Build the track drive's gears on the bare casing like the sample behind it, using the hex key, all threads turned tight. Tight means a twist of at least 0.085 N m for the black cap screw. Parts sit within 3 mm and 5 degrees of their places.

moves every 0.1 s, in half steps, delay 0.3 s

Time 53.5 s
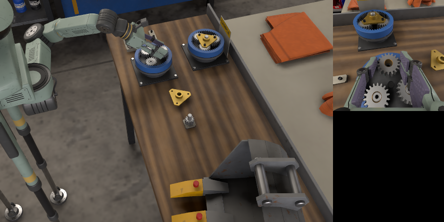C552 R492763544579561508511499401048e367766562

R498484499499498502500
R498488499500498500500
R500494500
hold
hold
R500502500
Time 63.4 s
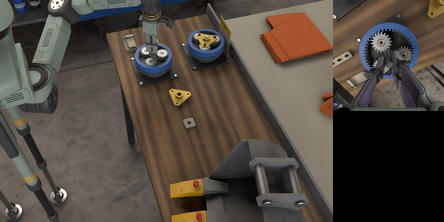C552 R485758542500600500479500402014e402727558

R500508500
R500508500
R500508500e496496499
R500508500e490488497
R498508499e491484496
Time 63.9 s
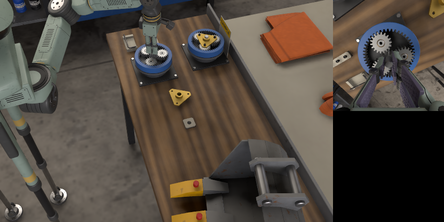C552 R485760542500600500479500402014e402728558

R500508500e491484496
R500508500
R500506500
R500504500
hold
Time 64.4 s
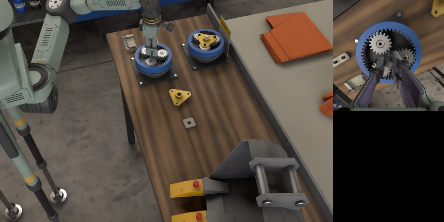C552 R485763542500600500479500402014e400726558

hold
R500500500500500500513
hold
hold
hold
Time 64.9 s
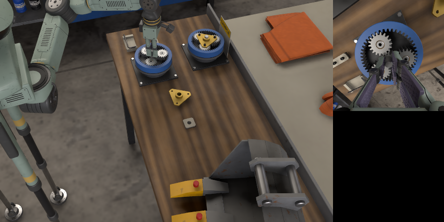C552 R485764542500600500479500402014e400726558

hold
hold
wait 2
R501474496
R507452489500500500507
R526464457
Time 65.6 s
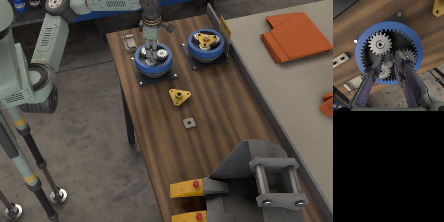C552 R485764542500600500479500402027e400726558

R546494427500500500514
R557516407
R561526400500502500509
R562532398
R560534404
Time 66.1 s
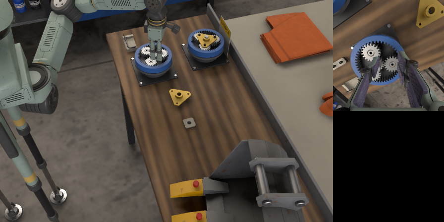C552 R492758531500600500479500402041e406722555

R557538407
R551540416
R533538446501502498500
R518534472
R506520491
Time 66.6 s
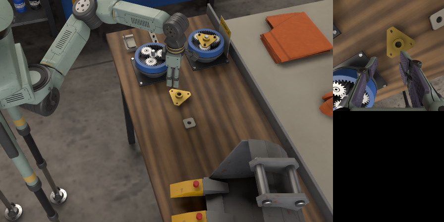C552 R508767505500600500478500402047e427722546

hold
hold
hold
R500514500
R498528499
R498532501
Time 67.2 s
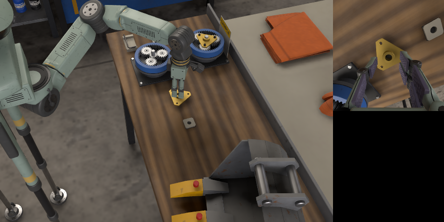C552 R511773500500600500477500403047e434724544

R499526502
R500516500
hold
hold
R500500500500500500460
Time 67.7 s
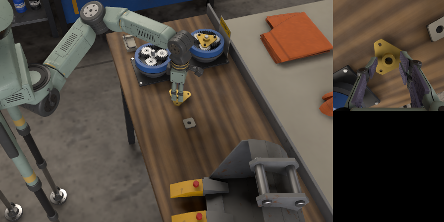C552 R511779500500600500477500403047e434727545

R500500500500500500460
R500500500500500500460
R500500500500500500460
R500500500500500500463
hold
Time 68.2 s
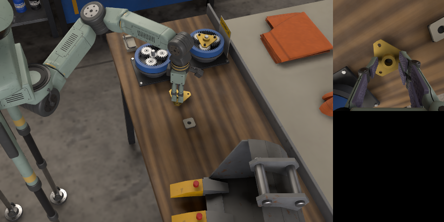C552 R511780500500600500477500403041e434727545

hold
hold
hold
hold
R497474505
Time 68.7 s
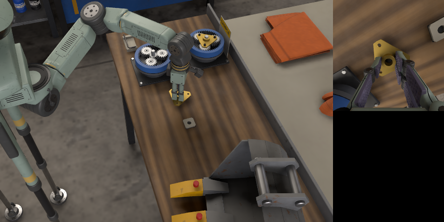C552 R511780500500600500477500403029e434727545

R490446516
R475424541
R461420564
R452422581
R447430585
R443444593
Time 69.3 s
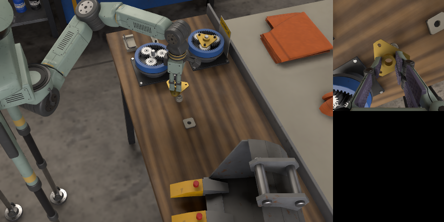C552 R508768506501600500477501403029e430723546

R439458598
R440480596499500502500
R446496589
R463512563
R479522534
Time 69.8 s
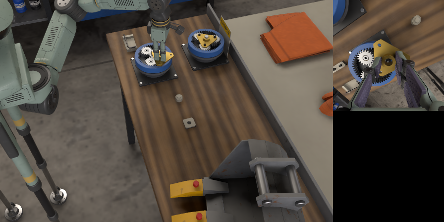C552 R492753530501600500477500403029e411718552

R493518513
hold
hold
hold
R501502498
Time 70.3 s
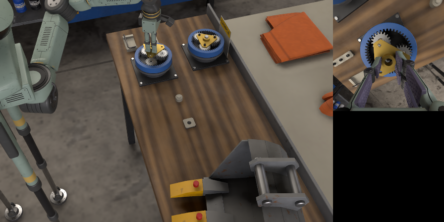C552 R485756542500600500477500403029e400722556

R500506500
R500506500499500498500
R500504500
R500502500
R500504500
R500504500
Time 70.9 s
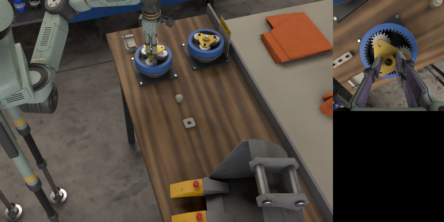C552 R485757541501600499477500403029e400722556

R500506500
R500508500
R498508499
R500508500
R500508500
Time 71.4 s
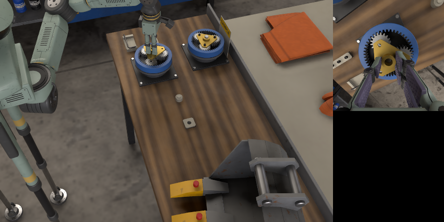C552 R485759541501600499477500403029e400723557

R500508500
R500508500
R500508500
R500508500
R500506500
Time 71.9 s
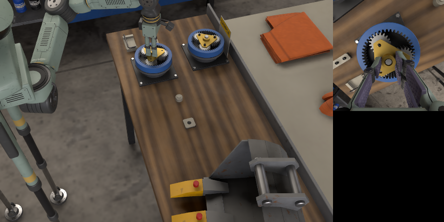C552 R485762541501600500477500403029e399724557

hold
hold
hold
R500500500500500500511
hold
hold
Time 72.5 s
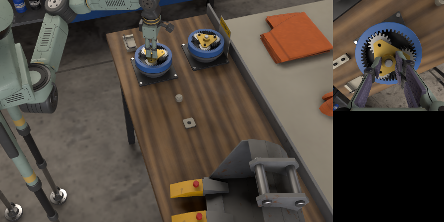C552 R485763541501600499477500403029e399725558

hold
hold
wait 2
R499472502500494500500
R499450510500484500495
R501454529500456500500
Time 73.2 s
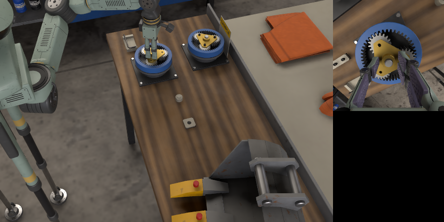C552 R485763541501600499477500403040e399725558

R502478548499428502491
R503496559499414502500
R503502561500410500494
R502510563502410501500
R500518562501408502494
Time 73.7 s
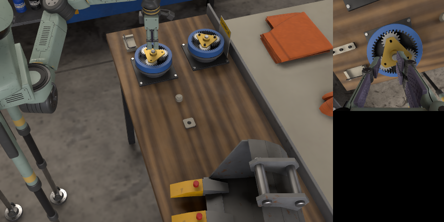C552 R485755546501600499500499400034e399720555

R503526559499410502500
R503534561500408500496
R503542561502408501500
R501548560502410501500e505528514
R502552556502414501500e508542519
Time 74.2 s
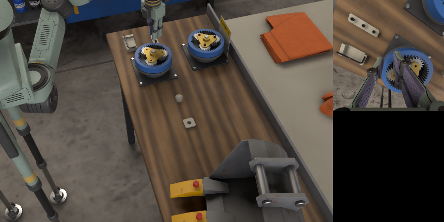C552 R486758562500600499573500432021e399717554

R500556554502420501500e507534514
R501550535502444501500e504522509
R501540519500470500500
R502524507500488500500
hold
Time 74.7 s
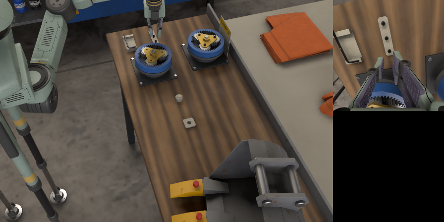C552 R486770578500600500600500508018e400723557

hold
hold
R499510498
R499520498501498498500
R499522498
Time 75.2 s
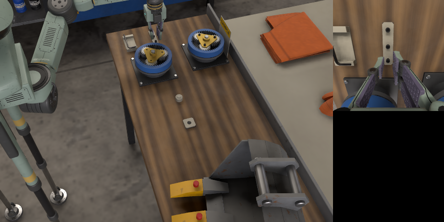C552 R487777582500600500596500529018e401726558

R500518500500500500500
R500512500
hold
hold
R500498500500500500489
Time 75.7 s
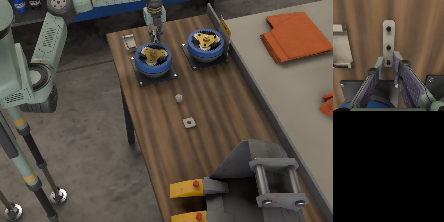C552 R486781581500600500596500529018e399727558

hold
R500500500
hold
hold
hold
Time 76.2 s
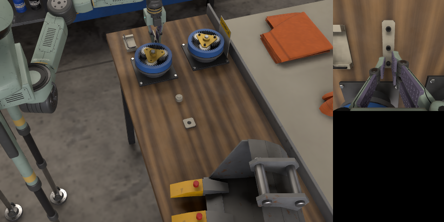C552 R487782581500600500596500529010e400727558

R500500500500500500497
hold
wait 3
R502472494500502500500
R504444485500508500500
R509422457500522500500
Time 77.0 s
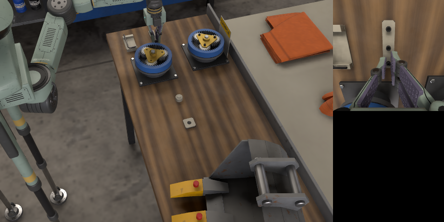C552 R486782581500600500596500529009e399727559

R516416430500534500500
R522418409500544500500
R524430399500550500500
R526456393500552500500
R525484397499550502500
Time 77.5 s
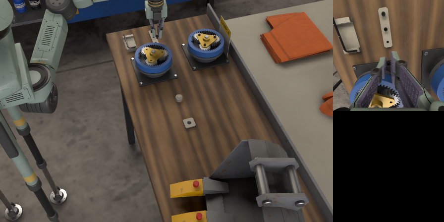C552 R489765570501600500599499511009e401720555

R517510428499536502500
R508526461498520499500
R501522488
R501510498498502499500
hold
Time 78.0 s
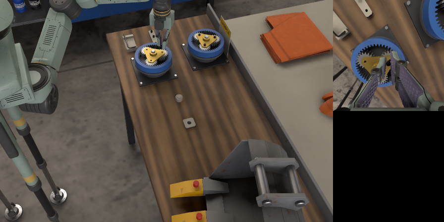C552 R495758546500600501596501471009e407716552

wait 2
R500502500
R500506500
R502508501
R502508501
R500508500
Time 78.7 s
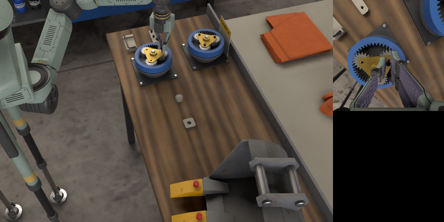C552 R495761546500600500595500469009e407717553

R500506500
R500506500
hold
R500504500
hold
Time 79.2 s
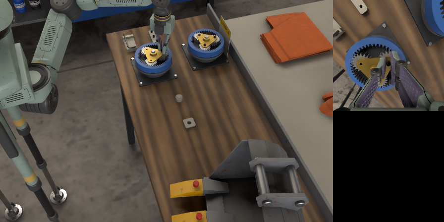C552 R495763546500600500595500469009e407718553

hold
R502502501500522500500
R502502499500546500500
R502500499500570500500
R504500499500586500500
R503500497500582500500
R502500499501566498507
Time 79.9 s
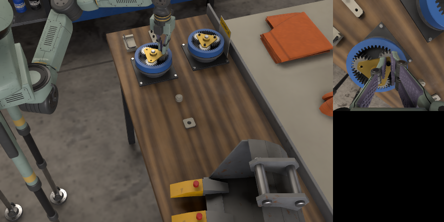C552 R495763545500600500589500454009e407719554

R501500498500540500500
R500502500
hold
hold
hold
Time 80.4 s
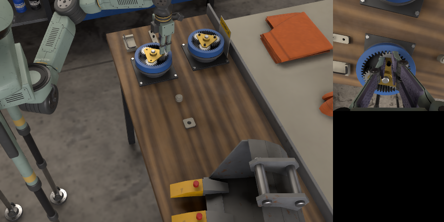C552 R496763545500600500546500411015e409724555

R498476508500508500500
R495456517498520499500
R490460539499546498500
R484482560501572498500
R481498574500588500500
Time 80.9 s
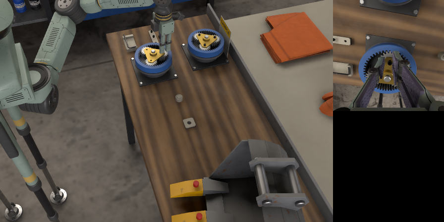C552 R496760546500600500541500409016e409723555

R481508574500590500500
R481520574500592500500e481512508
R481528574501590498500e479512509
R480538575501590498500e482522512
R480550575501592498500e480520511
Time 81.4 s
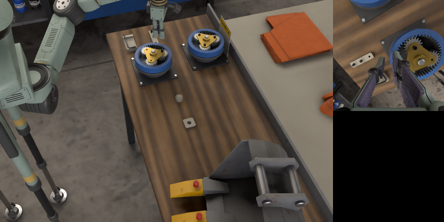C552 R491757562500600499474499403016e407726557

R481560572502588501500e483516508
R483560564502578499500
R489554543501554498500
R494544523500530500500
R498524506
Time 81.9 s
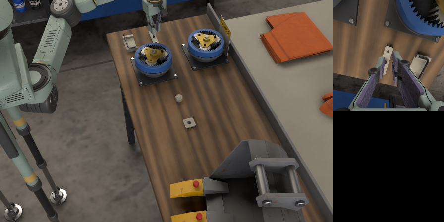C552 R486769582500600500412500452016e402731559

R500508500502504501500
R500500500
hold
R500500500
R500510500
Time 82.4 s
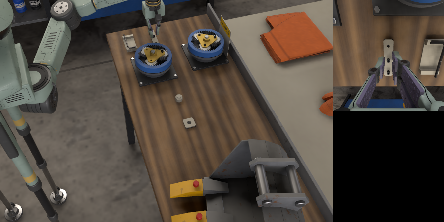C552 R485777586500600500404500471016e401736561

R498520501
R498524501
R500520500
R500512500
hold
hold
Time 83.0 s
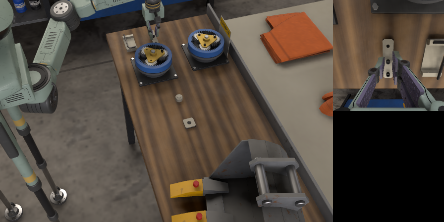C552 R485780587500600500404500471016e400737561

R500498500500500500491
hold
hold
hold
hold
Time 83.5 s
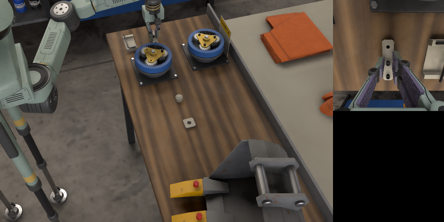C552 R485782587500600500404500471016e400738561

hold
R500500500500500500497
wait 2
R500474494500498500500
R500448485500496500500
R500424461500492500500
R500418436500486500500
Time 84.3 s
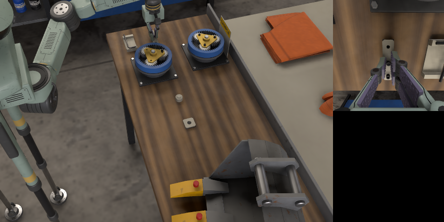C552 R485781587500600500404500471009e400738561

R501414418500482500500
R498418411500480500500
R499432402500478500500
R499448394498476501500
R501472386498474501500
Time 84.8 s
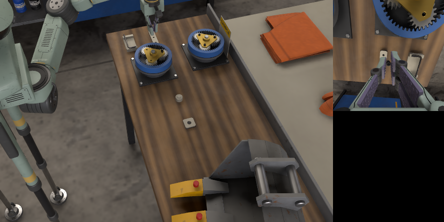C552 R485761572500600501408500460009e400728559

R502494381498472499500
R501518386498474499500
R500534403498478501500
R500540438498486501500
R500540469
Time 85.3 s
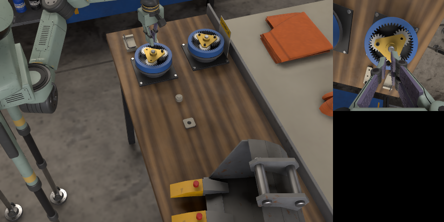C552 R485752545501600501418501442009e399718555

R501526490498498499500
hold
hold
R500500500
hold
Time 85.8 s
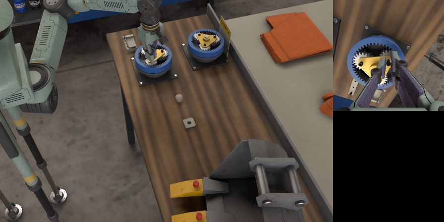C552 R485761531500600500426500433009e400719555

R500502500
R498504501
R498506501
R500508500
R500508500
R500508500
R500506500
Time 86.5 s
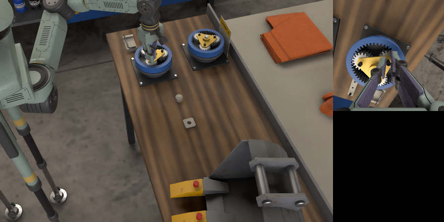C552 R484761531500600500425500433009e400719555

R500504500
hold
hold
R499500498500522500500
R499500498500546500500
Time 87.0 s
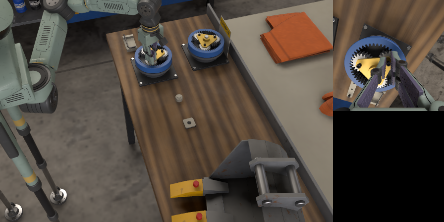C552 R484763531500600500426500433009e400720555

R497500497500570500500
R497500497500584500500
R496500499500582500500
R496500499498566499507
R498500499498540499500
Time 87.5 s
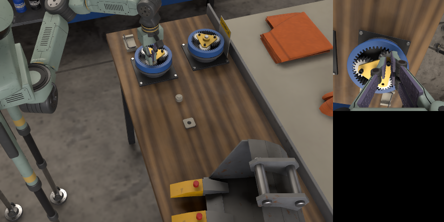C552 R484763531500600500409500458009e400723557

hold
hold
hold
hold
R499478510500498500500
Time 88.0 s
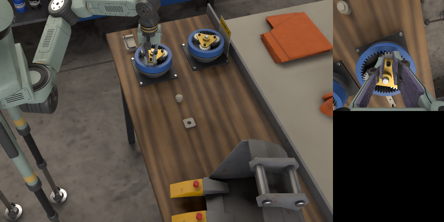C552 R483763531500600500400500506016e402729559

R499456529500496500500
R497458567500490500500
R496476604500484500500
R496496625500482500500
R498508628502480501500e481498501
R496520627502480501500e487496501
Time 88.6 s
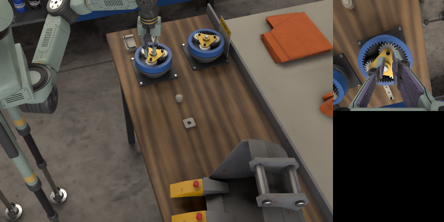C552 R483757535500600500400500503016e401726558

R495530623502482501500e495508503
R496544619502482501500
R498556619502482499500
R498560609502484499500
R497564598502486499500
